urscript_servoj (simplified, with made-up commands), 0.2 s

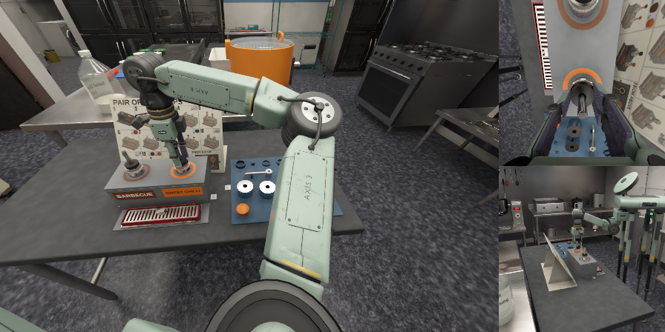R joints 5 111 -79 96 -68 98 -18, 564 362 974, 0 0 -100, 92 39 0, 37. Torso joints 600. Base. Camera 235 25 1334, 69 22 -69, 30 -95 0
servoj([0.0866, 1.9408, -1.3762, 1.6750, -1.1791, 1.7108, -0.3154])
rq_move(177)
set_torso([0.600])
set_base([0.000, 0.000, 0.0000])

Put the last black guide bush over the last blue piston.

servoj([0.0872, 1.9356, -1.3813, 1.6808, -1.1847, 1.7049, -0.3138])
rq_move(146)
